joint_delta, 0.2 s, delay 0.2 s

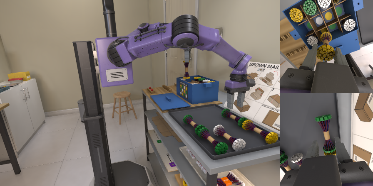R joints 113 45 40 76 -42 -76 -51, 580 -371 94, 0 1 -100, 100 -1 0, 44. L joints 121 16 65 76 -26 -98 46, 548 43 279, 0 -4 -100, -59 -81 3, 46. Torso joints 758. Base. Camera -6 -997 407, 18 94 -29, 97 -21 -7

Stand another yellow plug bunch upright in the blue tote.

R486494498494488518497500 L505491491491504480505491 B500500500
